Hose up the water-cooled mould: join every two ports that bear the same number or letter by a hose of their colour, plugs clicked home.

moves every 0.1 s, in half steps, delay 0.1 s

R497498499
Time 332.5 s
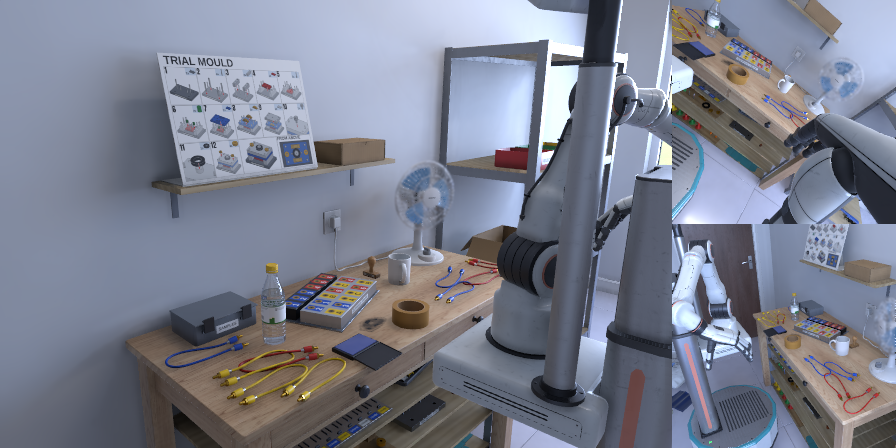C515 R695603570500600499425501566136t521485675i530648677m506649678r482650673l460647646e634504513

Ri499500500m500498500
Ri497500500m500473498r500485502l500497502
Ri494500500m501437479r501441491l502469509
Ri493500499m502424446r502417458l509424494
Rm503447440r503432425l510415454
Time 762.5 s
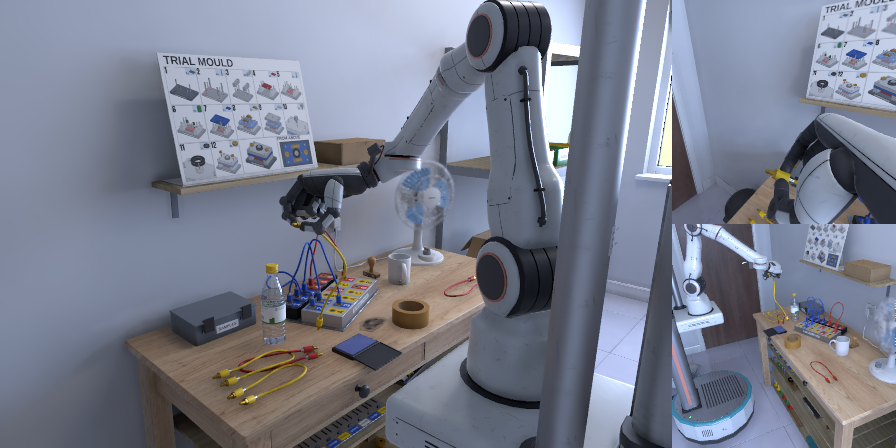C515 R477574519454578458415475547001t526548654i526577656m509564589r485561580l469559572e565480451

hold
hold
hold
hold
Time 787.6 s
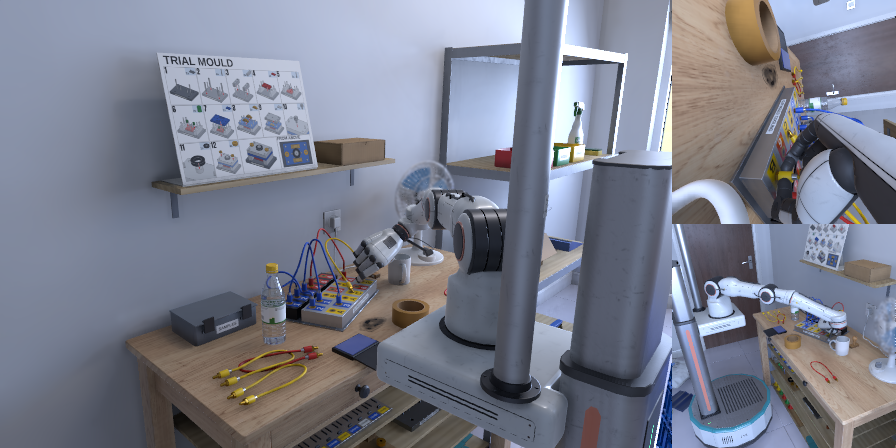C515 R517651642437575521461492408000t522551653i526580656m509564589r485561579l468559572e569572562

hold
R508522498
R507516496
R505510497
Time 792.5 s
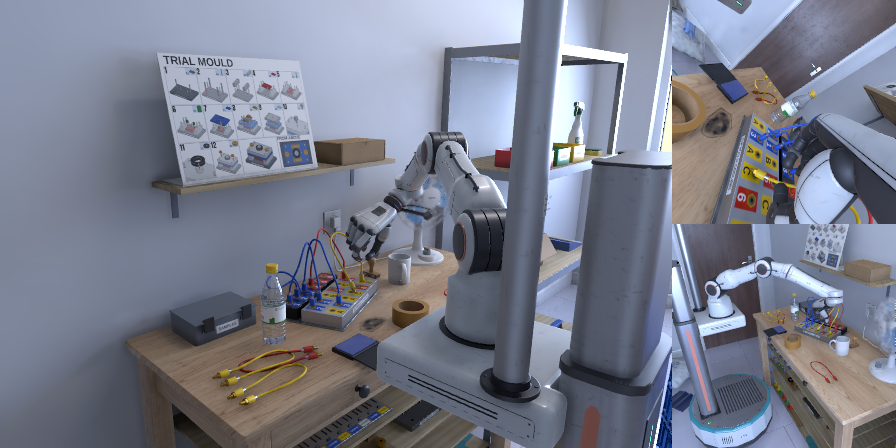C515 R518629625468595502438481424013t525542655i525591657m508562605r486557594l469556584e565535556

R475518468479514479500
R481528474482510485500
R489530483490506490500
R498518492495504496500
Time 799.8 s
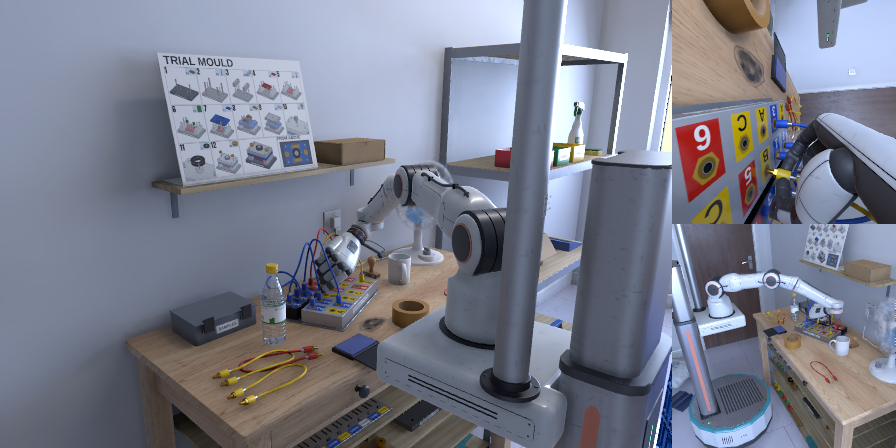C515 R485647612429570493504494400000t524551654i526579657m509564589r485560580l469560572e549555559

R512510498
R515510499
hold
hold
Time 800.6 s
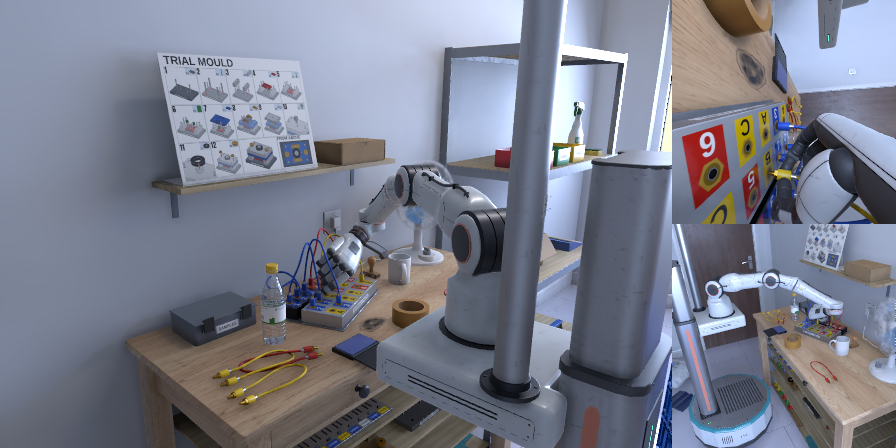C515 R487647611429570493503493400000t522551653i526580657m509564589r485560580l469560572e550555559

R511518503
R508518502
R506522503
R505522504
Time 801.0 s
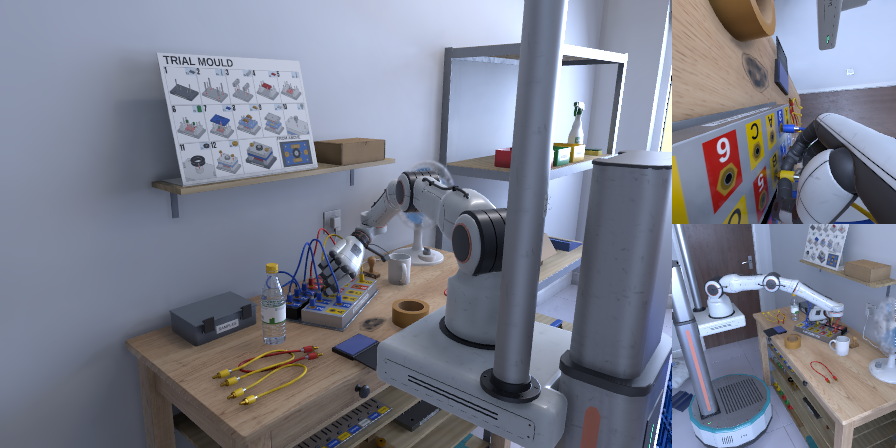C515 R488650612430571492503492400000t522552653i526580657m509564589r485560580l469559572e551560560

R505522504
R504522503
hold
R505520502500500500500
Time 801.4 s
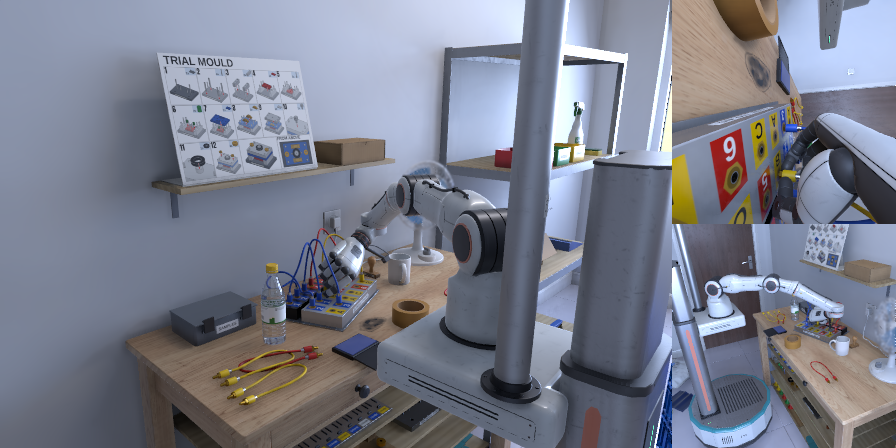C515 R488651612429570492503492400000t521553653i526582656m509564589r485560580l469560572e551562560

hold
R504520500t507527485r500501499
R502510499t506519490i505476487m500499504r500500502l501499502
R501500497t504504498i501493496m500497510r500499505l501498503
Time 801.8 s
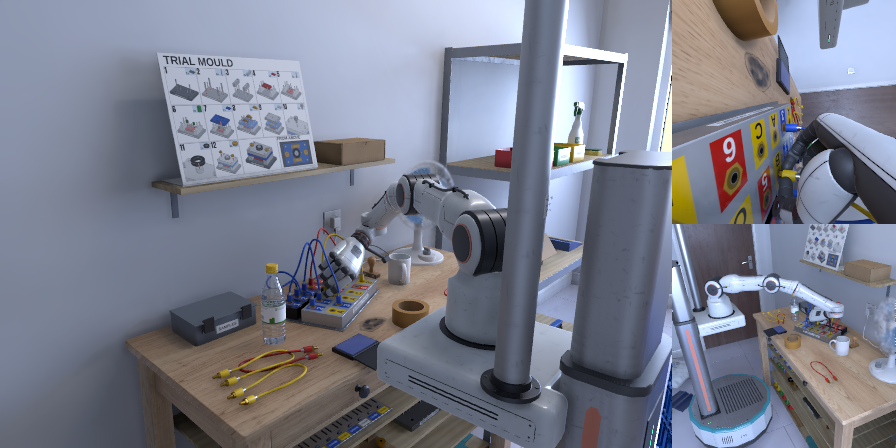C515 R488651612430571493502492400000t521553653i526582656m509564589r486561580l469559572e551561560

R501498497t503493502i499505500m500500510r500499509l501497510
Rt503492502i499507500m500501507r500498507l501498506
Rt502492502i499507500m500502505r500499506l500499503
R499498498m500500503r500499506l500500502
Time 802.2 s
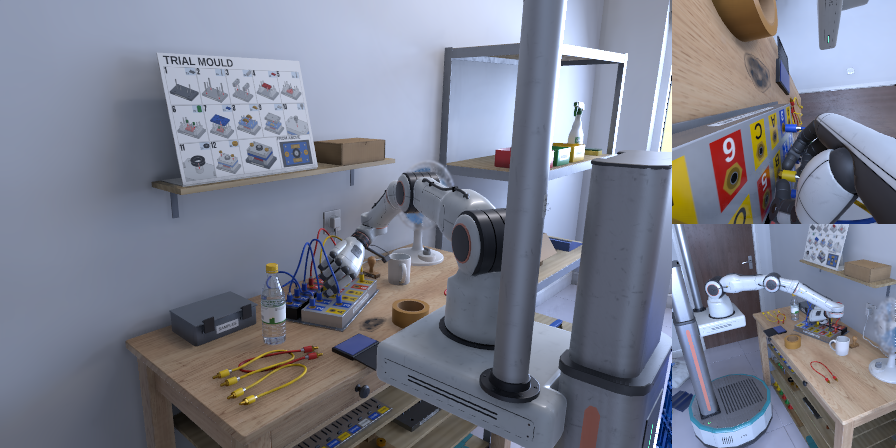C515 R489651613429571492503492400007t524547654i525587657m509563600r486558588l470556580e551560560

R498492496503500501500t502495501i500503500m500500503r500499507
R498484496506500499500m500499502r500500508l501500502
R496476497509500500500t501499501i500501500m500499502r500500507l501500502
R495474496509500500500t499502500
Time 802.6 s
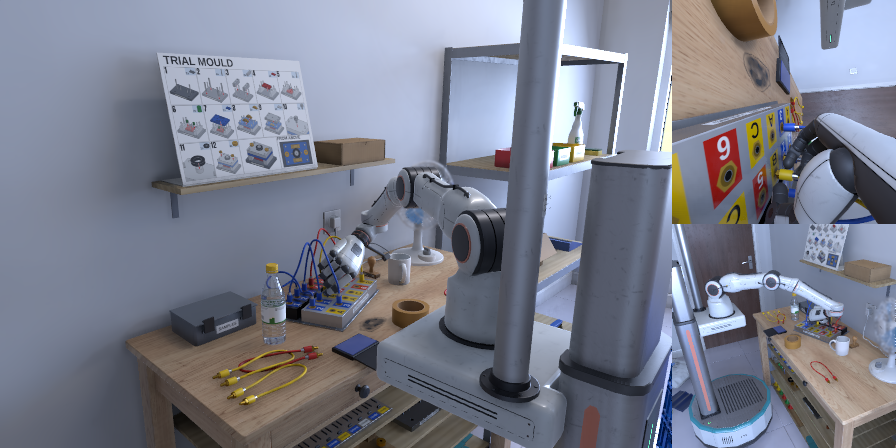C515 R488649613429570495503495400014t525542655i525590656m509563604r486557596l470556583e551557559

R497478495506500499500t499503500i499500500m500499501r500500502l500499502
R498480496506500499500i499499500
hold
Ri500499500r500499500
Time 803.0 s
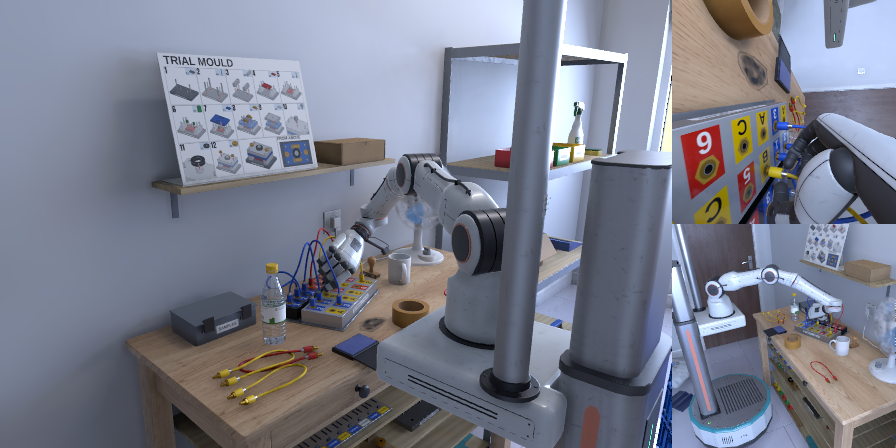C515 R488645613429570498503500400010t525544655i525590657m509562605r486557599l469555585e551548558

R500498496r500499499
Ri500499500r500500497
Rr500501496
Rr500500498
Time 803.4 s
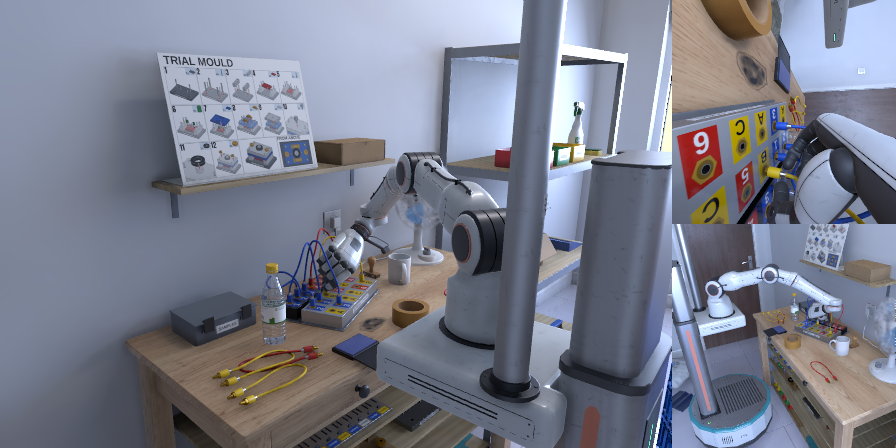C515 R488645612429570498503500400009t525545655i525589657m509562605r486556597l469555585e550547558

Rr500500498
Ri500499500
Rt500505500i501495500r500501499
R499498498
Ri501495500
R498498496t500503500i500495500
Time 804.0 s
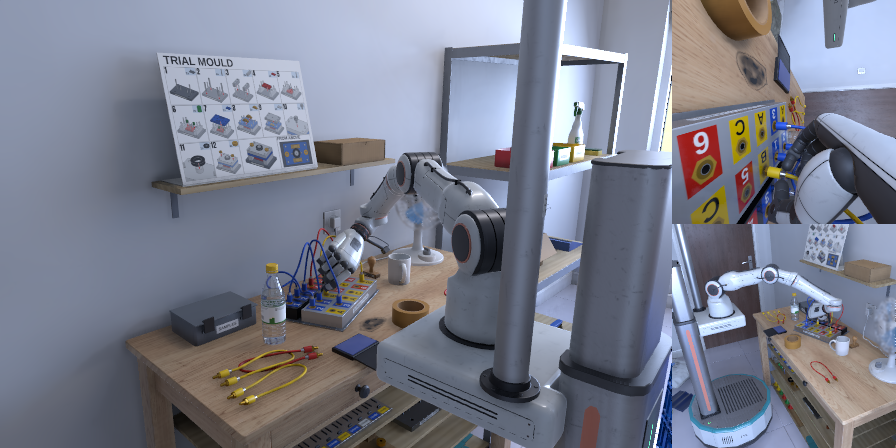C515 R488644612429570498503500400004t525548655i526585657m509562605r486557594l469555585e550548558

Ri500495500
Rt500503500i500501500
Rt500504499
Rt500504499
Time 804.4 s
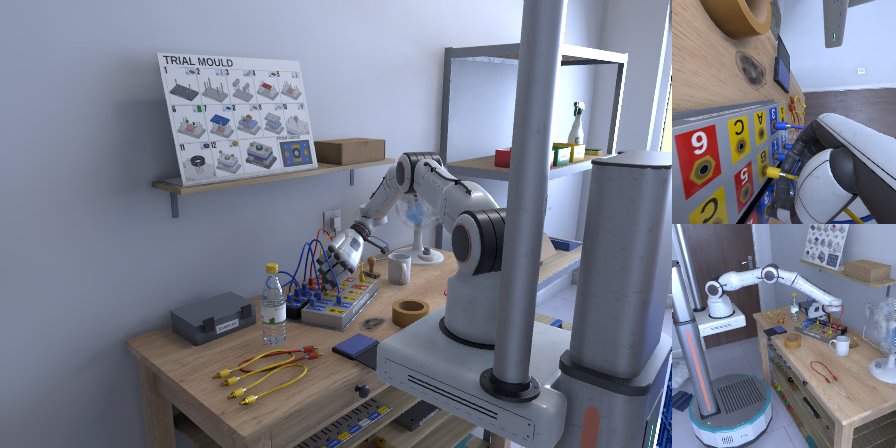C515 R487644612429570498503500400000t525552655i526582657m509562605r486557594l469555585e550547558

Rt500504500
Rt501509495i501489495m500500498r500500498l501501498
Rt502516491i503482491m500499495r500500496l501501496
Rt503518490i504481490r500500496
R504504500t502516491i503484491m500500495r500500496l501501496
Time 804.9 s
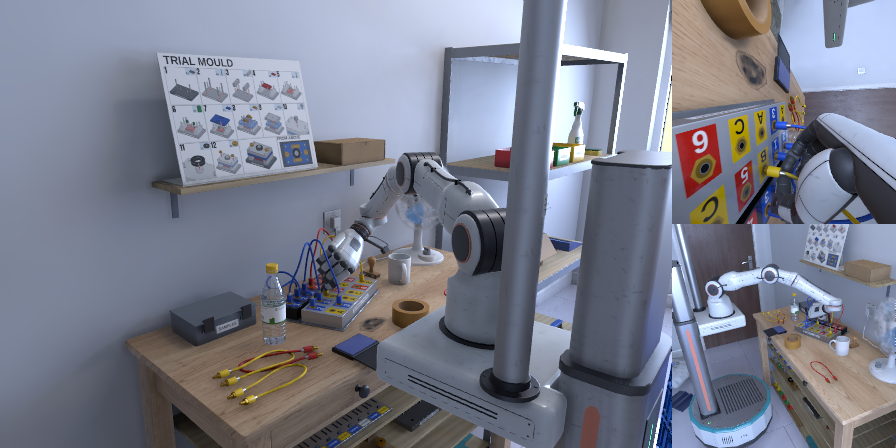C515 R487644612429570498503500400000t524555654i526581656m509561603r486557592l470556583e550548558

R508514502t502515492i501484492m500500495r500500496l501501496
R510524506t502517491i499482490r500500496
R510526506t504519489i503479488m500500496r500501496l500501497
R514532504t504521487i502476486m500500496r499501496l500501497
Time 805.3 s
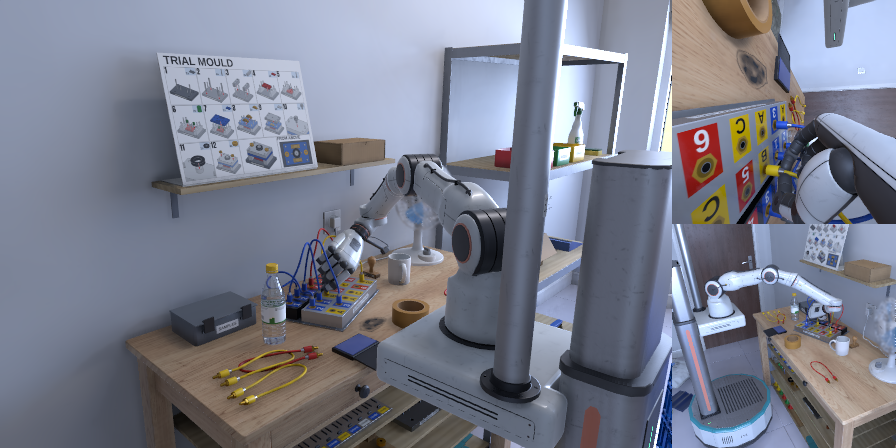C515 R487645613429570498503500400000t524558653i529581656m509561596r486557586l470557578e550549558

Rt504524485i501473484m500500496r499501496l500501497
Rt506526483i505471482m500501497r499501497l500501497
Rm500501497r500501497
Rm500502498r500502498l500501498
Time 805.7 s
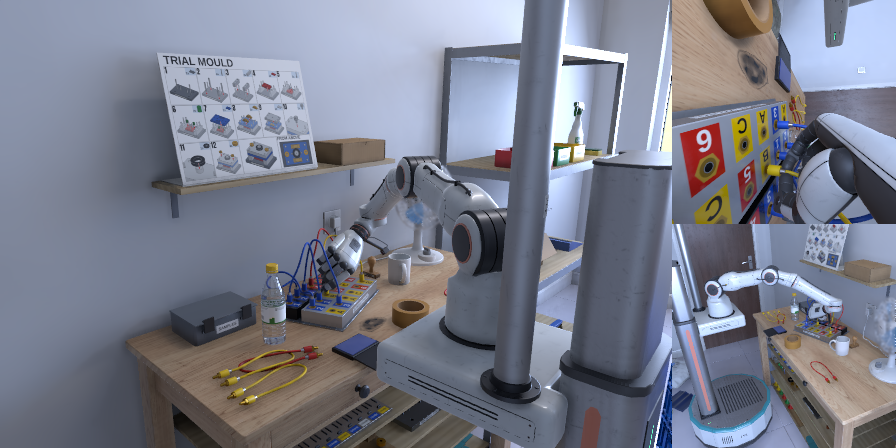C515 R487645613429571498503500400000t522559653i526581655m509561592r486558582l469559574e550550558

R510522501m500502498
R507516501
R504508500r499502499
R504502498
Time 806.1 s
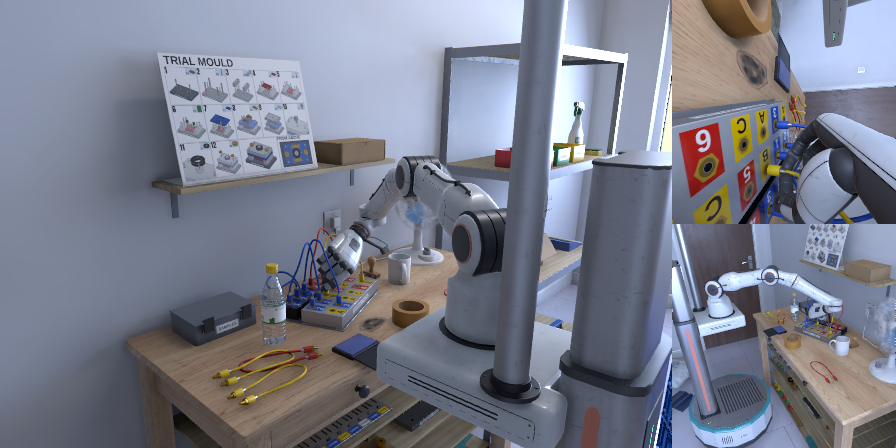C515 R487645613430571498503499400000t523558653i526581655m509564589r486560580l469560572e550550558

R504496500
R504494500
hold
R505494502
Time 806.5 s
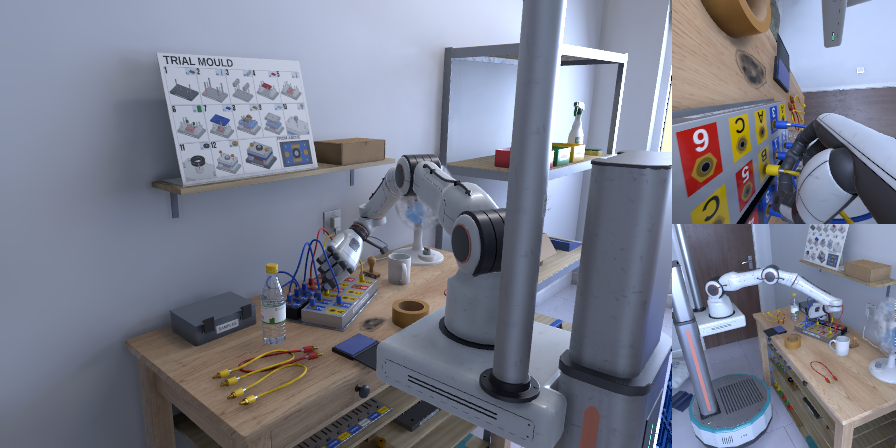C515 R487645613429571498503499400000t523558653i527580655m509564589r485561579l469560572e550549558

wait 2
Rt505522486i505476485m500500501r500500501l501499501
Rt502504496i501493495m500498507r500499502l501499502
Rt500482505i498515502m500501510r500498507l501498506
Rt500475504i497523503m500499513r500497508l501498507
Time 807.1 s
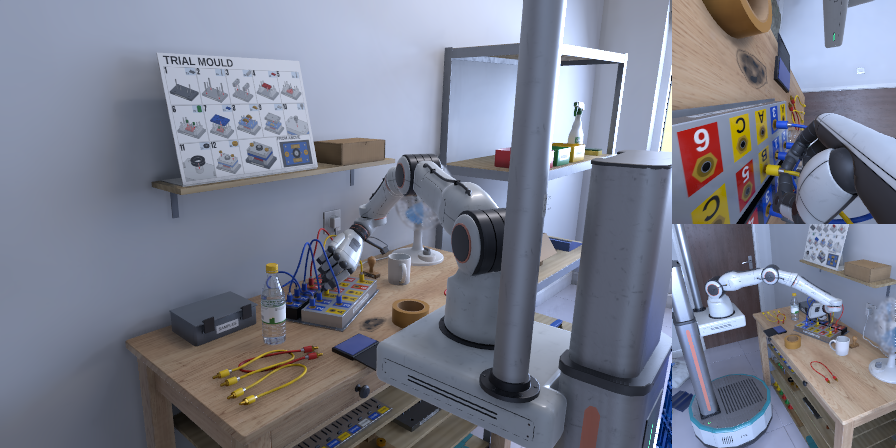C515 R487645613429570498503500400000t523558653i526580655m509563591r486561580l469559573e550549558

Rt499473504i497524503m499499510r500498507
Rt499486501i498513501m499499507r500499505l500499502
Rt500496500i499506500m500500504r500499507l500500502
Ri499503500r500500508l500500502
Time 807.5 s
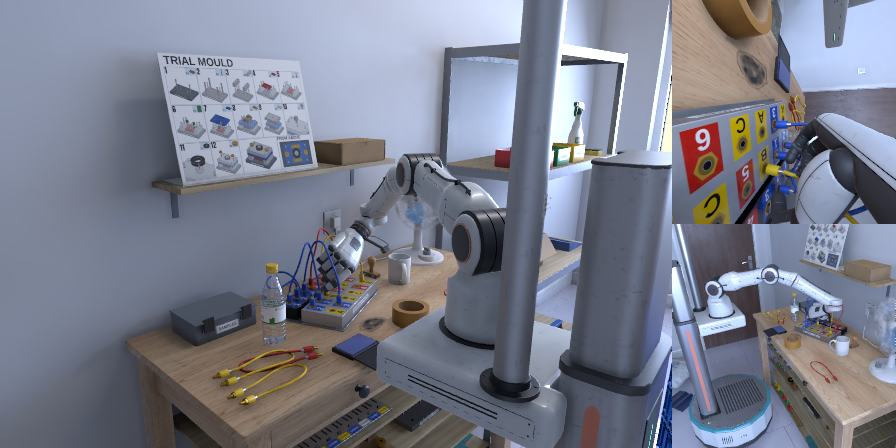C515 R487644613429570498503500400031t523530657i523603658m508562605r486558589l469557580e550548558

Rr500500508l501500502
Ri499501500r500500505l501500502
Ri499500500
Rl500499502
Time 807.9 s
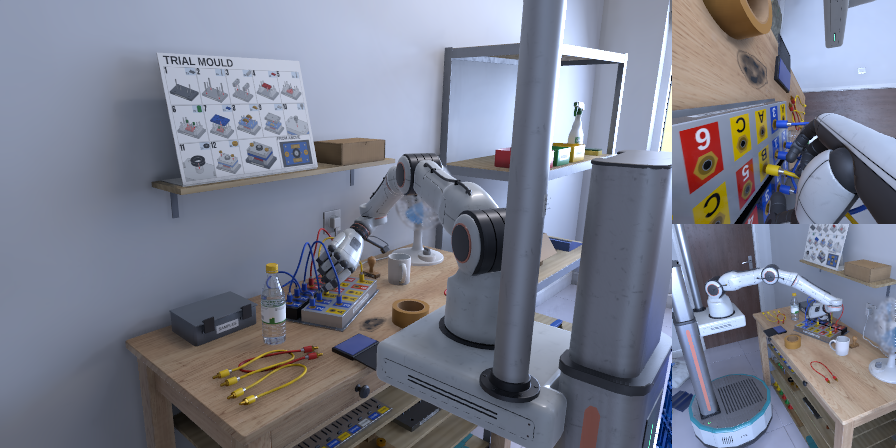C515 R487644613429570498503500400032t523530657i523605658m509562607r486557598l470556583e550548558

R503494496i500499500
R507486496m500500499
R514476497i500499500r500499499
R520468498r500500497
